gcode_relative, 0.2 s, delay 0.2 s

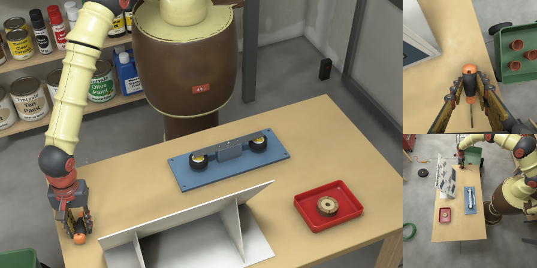R 606 -467 23, -1 0 -100, -22 -98 0, 30. Base. Camera 1492 -328 1166, -70 17 -70, 28 96 -4

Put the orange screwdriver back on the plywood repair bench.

G91 G1 X-0.8 Y-0.6 Z0.1 A0.0 B0.1 C0.0 S51.6
